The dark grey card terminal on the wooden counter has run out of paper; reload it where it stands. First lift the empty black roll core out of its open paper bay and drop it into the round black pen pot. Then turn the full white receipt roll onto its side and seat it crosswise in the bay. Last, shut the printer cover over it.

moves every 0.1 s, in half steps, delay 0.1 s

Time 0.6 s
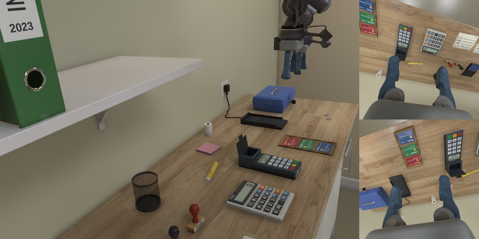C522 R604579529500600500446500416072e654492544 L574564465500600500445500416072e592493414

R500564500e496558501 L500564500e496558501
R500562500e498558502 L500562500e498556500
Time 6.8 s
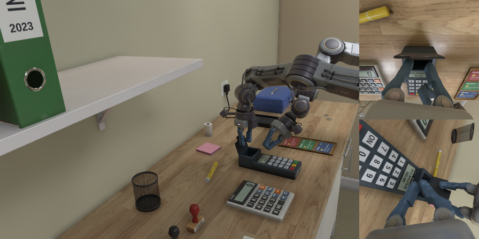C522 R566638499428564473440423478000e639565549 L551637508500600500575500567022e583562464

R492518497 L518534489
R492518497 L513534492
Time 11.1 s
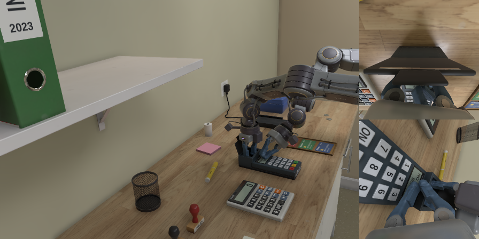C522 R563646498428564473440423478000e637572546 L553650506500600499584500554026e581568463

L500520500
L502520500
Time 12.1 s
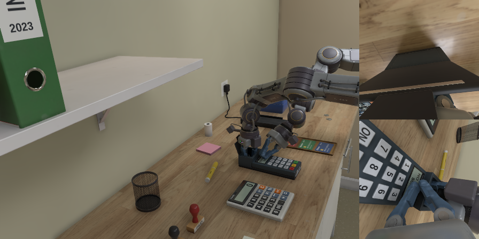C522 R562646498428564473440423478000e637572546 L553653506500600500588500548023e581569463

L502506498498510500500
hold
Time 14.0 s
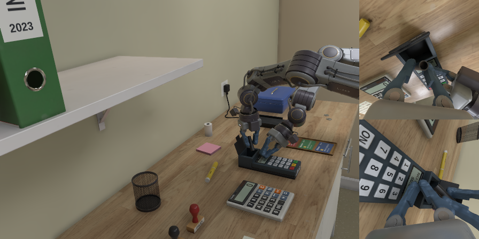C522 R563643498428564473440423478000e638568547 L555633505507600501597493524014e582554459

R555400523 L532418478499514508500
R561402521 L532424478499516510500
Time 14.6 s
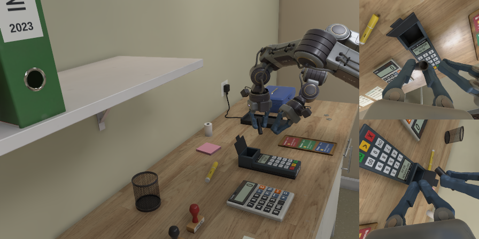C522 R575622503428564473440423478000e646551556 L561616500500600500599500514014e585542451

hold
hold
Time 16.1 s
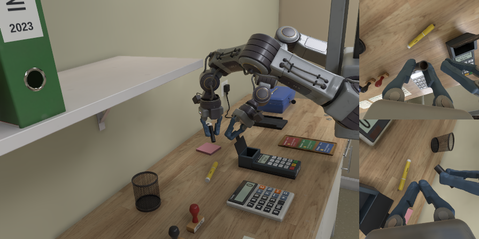C522 R529621492432564465443423471000e596551552 L516615488500600499597500525014e546542442

hold
L500500500
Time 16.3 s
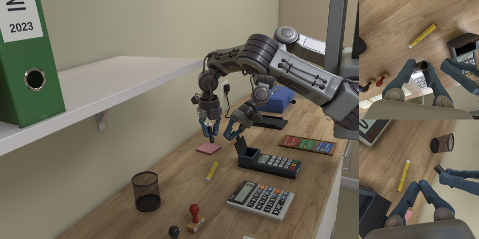C522 R531622492432565465442424471000e596551552 L518616488501600499597500525014e546542442

hold
hold
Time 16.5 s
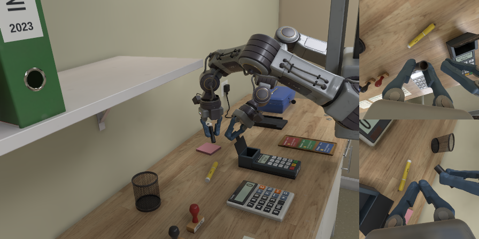C522 R531622492432564465442423471000e596551552 L518616488500600499597500525014e546542442

hold
hold
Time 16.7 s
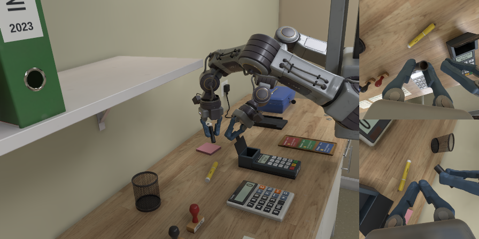C522 R531622492432564465442423471000e596551552 L518616488500600499597500525014e546542442

L489502492503494509500
L474506482507488519500
R499500504 L449510466515478537500
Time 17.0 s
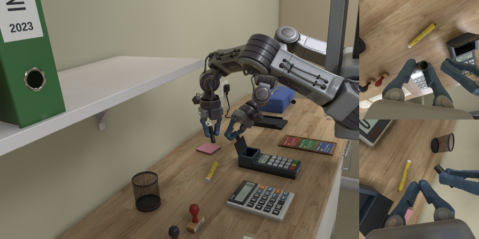C522 R531622492432564465442423471000e596551552 L517616487498600500596502526014e546542439

R499502510504496501540 L429514451522470552500
R499504534512490500540 L412516438527462563500
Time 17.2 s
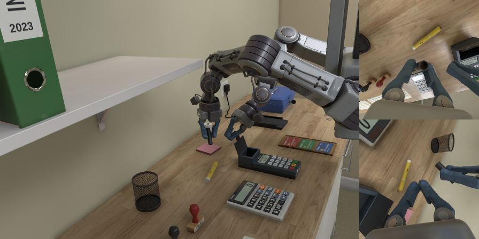C522 R531622492432564465443424471000e597551553 L510617483483598505593514535014e544543433

R497508560521484497540 L403516431528460567500
R494512594531474497540 L396512426525464560500
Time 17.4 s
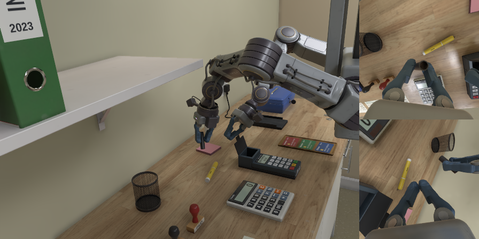C522 R531622495433566466443425467006e598550554 L505618479469595509587524544014e543544425

R492516620539468496540 L391510419521470550500
R491518636545462495540 L386506412515478537500
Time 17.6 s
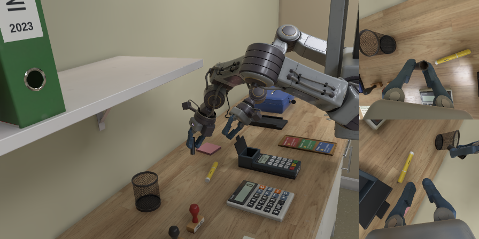C522 R530623503436569467446429456023e600549557 L496620473453587512577534555014e542546418

R493518642547460495533 L385506408510484528500
R492518644550460493500 L385504406507488521500
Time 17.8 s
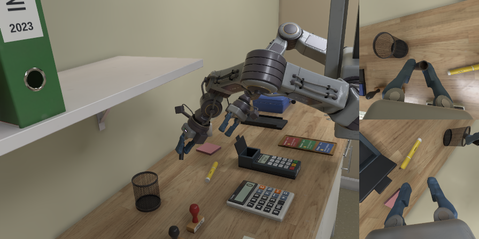C522 R530625518442576470452439437045e603547560 L484620465442581513568539562014e542549413

R492518646549460495500 L392502411506490517500
R492518646549460495500 L412502426504492515500
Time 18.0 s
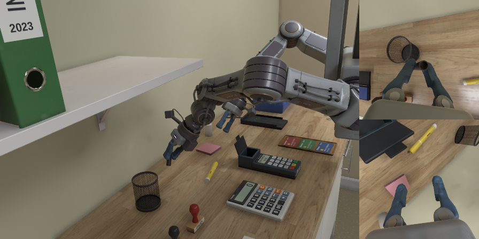C522 R529627530447581475459449424060e605546561 L474621457438578512564541565014e542551410

R490518648549460495500 L435500446502494510500
R492518646550460493500 L462500468
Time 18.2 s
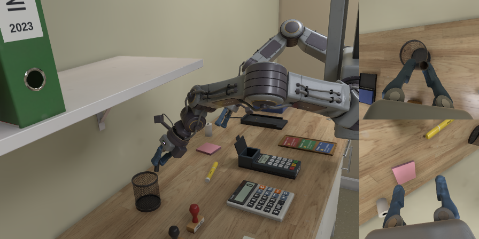C522 R529628539449584479466458416060e605546562 L469621453436576512562542566014e541553408

R490518646550460493500
R491516642547462495500 L493500495
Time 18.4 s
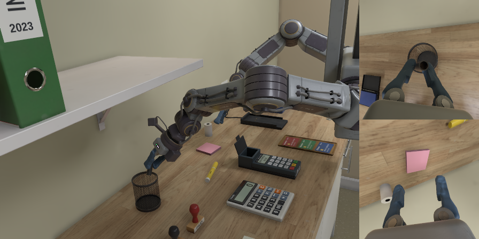C522 R528630554454588487478475406060e604546561 L466621450434575512561543567014e541554408

R492516632545464497500
R494512608537470497500
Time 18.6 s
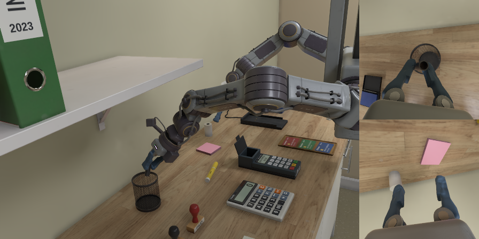C522 R528631563456589492486484402060e603548561 L466621450434574512561543567014e541554408

R494510578529478498500
R495504544
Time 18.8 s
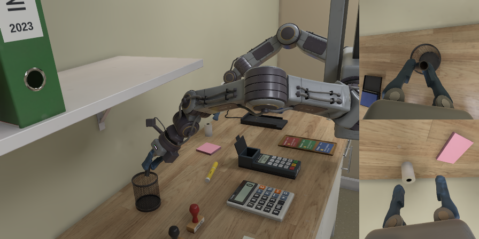C522 R527632572457590497495495400060e602550561 L466621450434574512561543567014e541554408

R497504520508496499500
R499502506
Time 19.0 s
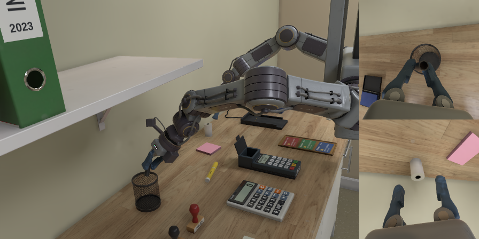C522 R527632576458591500498499400060e602550561 L466621450434575512561543567014e541554408

hold
hold
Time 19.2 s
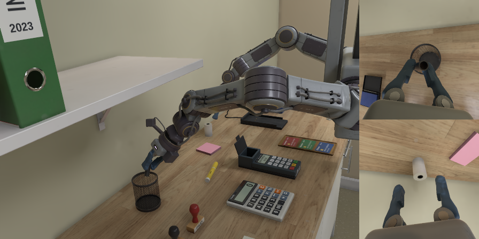C522 R527632576458591501498500400060e602551561 L466621450434575512561543567014e541554408

R492514499 L491506505
R486530500 L482512509
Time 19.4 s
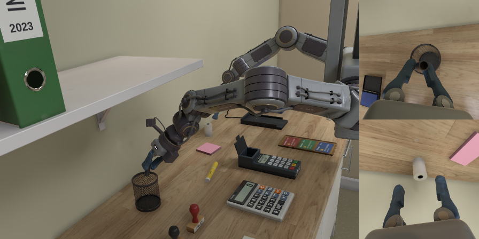C522 R527633576458591501498500400060e601551560 L465621450434575512561543567014e541554408

R476550500 L472522514
R472562500 L465528515
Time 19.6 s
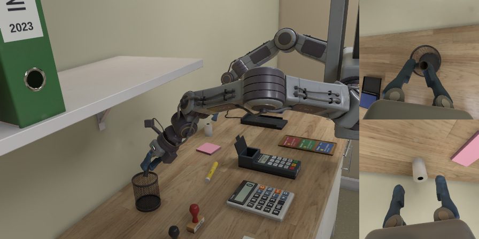C522 R525636577458591501498500400060e599555560 L463622451435575512561543567014e540555411

R470566499 L472536514
R474560500 L480542509
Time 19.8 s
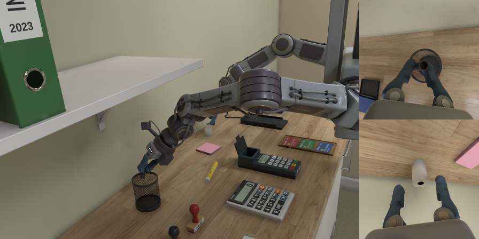C522 R522643577458591501498500400060e597561559 L460626453435575512561543567014e539558414

R478550499 L491540505
R484538500 L496532501
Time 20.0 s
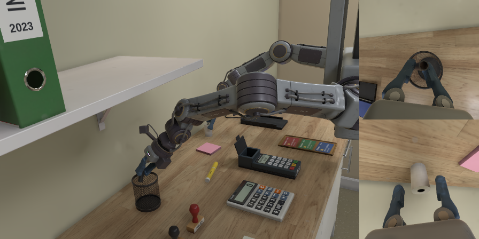C522 R520646577458591501498500400060e595566558 L459629453435575512561543567014e538560415

R490522499 L498518500
L500510500
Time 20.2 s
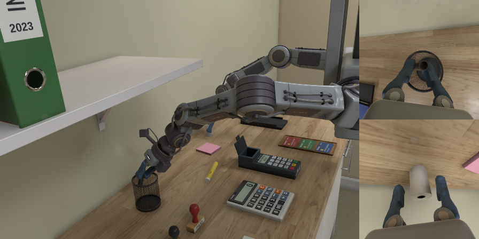C522 R519649576458591501498500400060e594569558 L459631453434575512561543567014e537561416

hold
R500502500500500500470 L500502500502500500512
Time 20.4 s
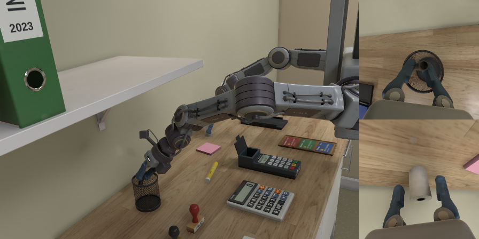C522 R519649576458591501498500400060e594569558 L459631453434575512561543567014e537561416

L500500500
hold
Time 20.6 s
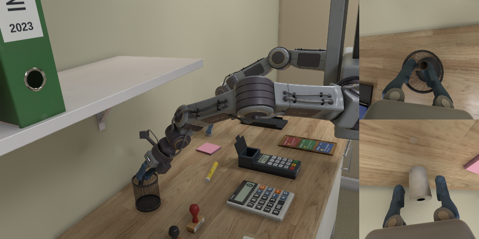C522 R519649576458591501498500400054e594570558 L459631453434574512561543567019e537561416

hold
hold
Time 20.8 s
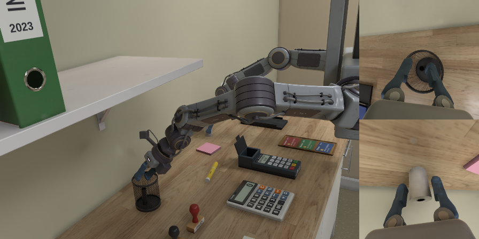C522 R519649576458591501498500400035e594570558 L459631453434574512561543567026e537561416

hold
hold
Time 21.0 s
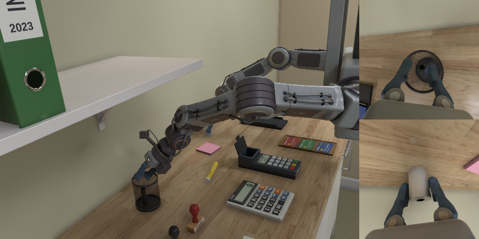C522 R519649576458591501498500400034e594570558 L459631453434574512561543567026e537561416

hold
R500500500500500500494
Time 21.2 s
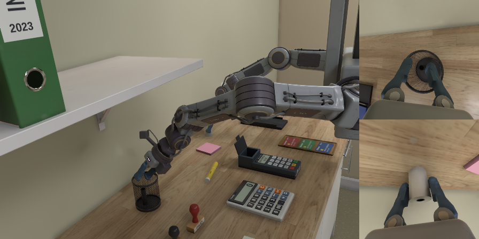C522 R519649576458591501498500400034e594570558 L459631453434574512561543567026e537561416

hold
hold
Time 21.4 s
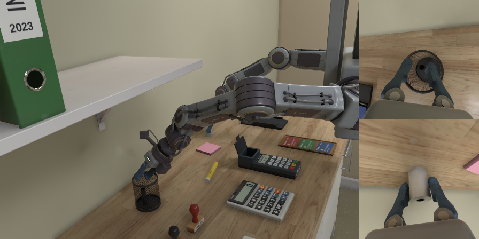C522 R519649576458591501498500400034e594570558 L459631453434574512561543567026e537561416

hold
hold
hold
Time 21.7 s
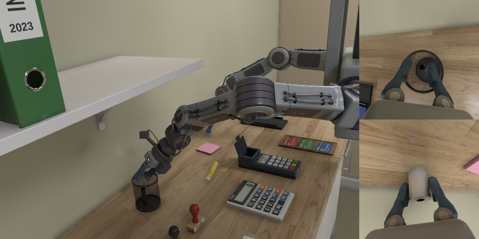C522 R519649576458591501498500400034e594570558 L459631453434574512561543567026e537561416

hold
R500488500 L504486499
R502472500 L508472499
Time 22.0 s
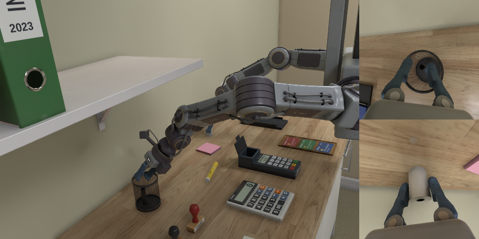C522 R519648576458591501498500400034e594569558 L460630453434574512561543567026e537561415

R504446501 L521450497
R506424499 L535436495
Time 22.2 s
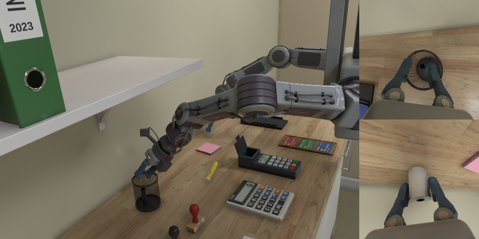C522 R519645576458591501498500400034e595566558 L461627453434574512561543567026e538559414

R511414492499496504500 L562440489
R519414483499492508500 L591452485498502500500
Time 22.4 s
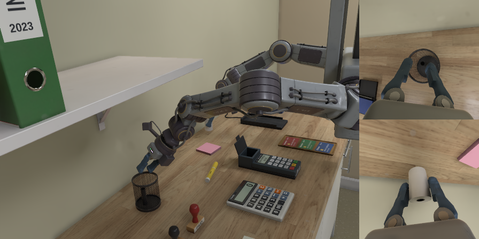C522 R520638576457590501498500400034e596560558 L465622452434574512561543567026e540555410

R529426466496484514500 L617472487496508497500
R538438449493478521500e558424531 L632484496491518495540
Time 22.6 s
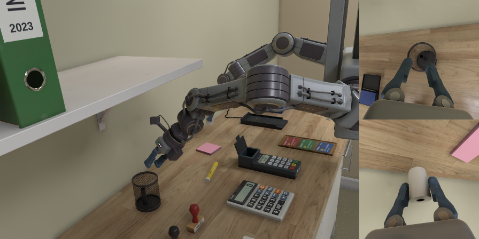C522 R522632574454589499502500400034e600552559 L474619451434574513561543566026e544552403

R546450434490474527500 L633490516480542487540
R550454425490472529500 L629488540469568479540
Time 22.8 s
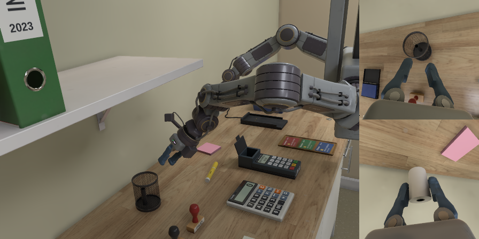C522 R526627569448585493509498400034e605546562 L485617451437576515568544559029e547550398

R550456421489470531500 L622484563460596472540
R551458419489468533500 L616480578456614469536
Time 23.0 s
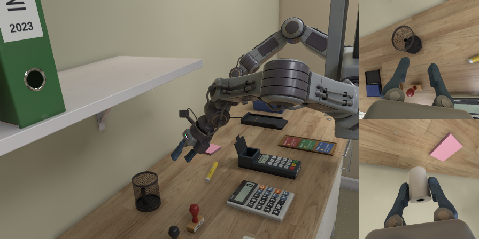C522 R531623561440579485520496402034e611542565 L498616457450584522586544527049e549547398

R552458421489468533500 L610478589460628470500e502462541
R552458421489468533500 L605474597470634473500
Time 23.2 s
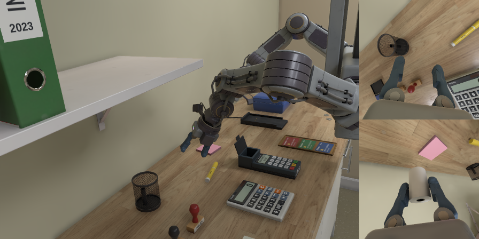C522 R534620556436574479527496404034e616539567 L505615463462589525592539499062e549543401

R552458421489468533500 L598472602484638475500
R552458421489468533500 L591472607495640479500
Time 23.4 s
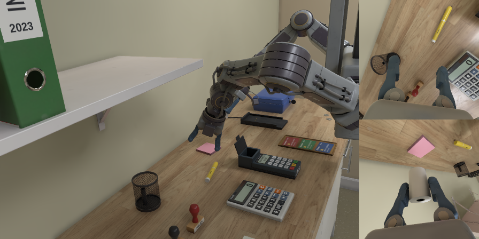C522 R538617549432567471536496407034e620538569 L513612471480593530587532461072e549541405

R552458425489470531500 L582472614509642483500
R549460431490472529500 L575472619520642487500
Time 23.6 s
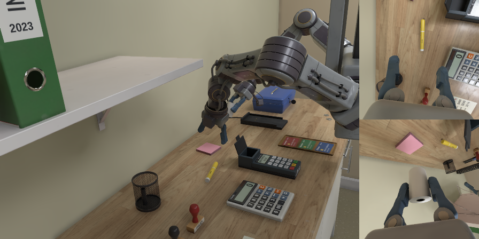C522 R544612541428558462546498411034e624537572 L522610482503593536559528424072e548539411

R539468443492478523500 L564468625534638491500
R529476458493482519500 L557468628546636493500
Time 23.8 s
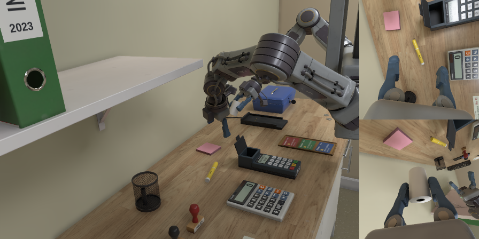C522 R546610537427554457550499413034e627537573 L526608490516591539535531412072e547539418

R516486476 L549468633559630497500
R508494489 L542468636571624499500
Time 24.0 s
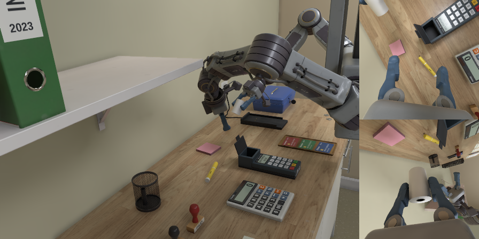C522 R548609535427550454554500416034e629538574 L530605501534584542502544410072e545541426

L535468633579614500500
L529470626581604500500
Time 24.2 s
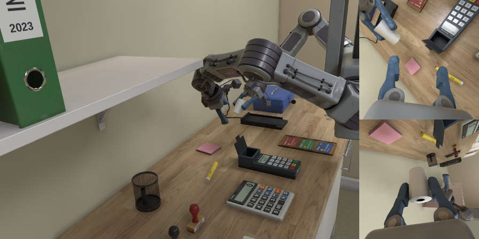C522 R548608534427549453554500416034e629538575 L534601514553572545469566432072e542546434

L523476603571582501500
L517484575555558500500
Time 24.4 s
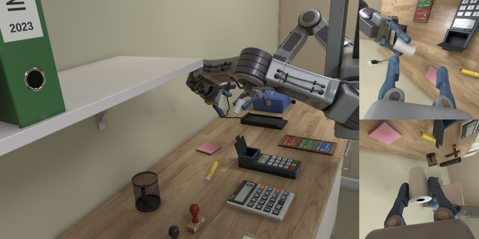C522 R548608534427549453554500416034e629538575 L536600521562565545457575450072e541553443

L510492544534534501500
L505496521
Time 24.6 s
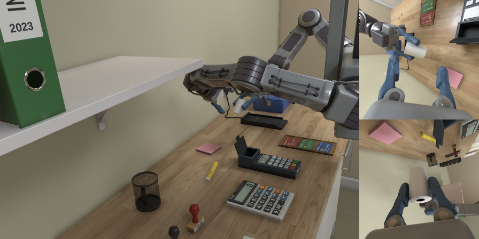C522 R548608534427549453554500416034e629538575 L537599526568559544451581466072e542557448

hold
hold
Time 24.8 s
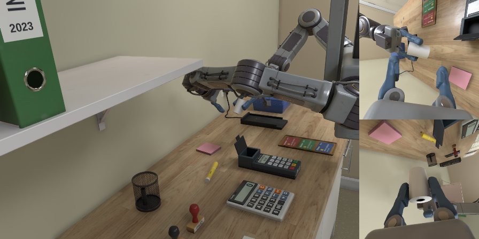C522 R548608534427549453554500416034e629538575 L537598527568558544451581468072e542558449

hold
L509508505
L518516513
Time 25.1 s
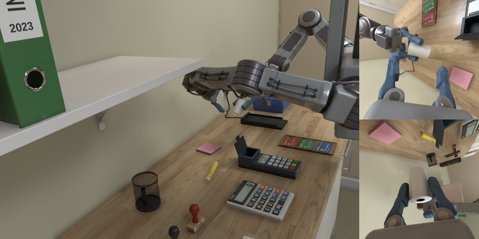C522 R548608534427549453554500416034e629538575 L537599527568558544451581469072e542558449

L533528523
L542536529
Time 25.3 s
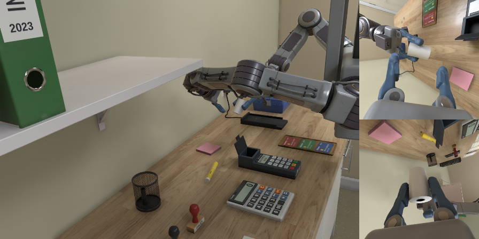C522 R548608534427549453554500416034e629538575 L540601529568558544451581469072e542559450

L542536529
L539532524
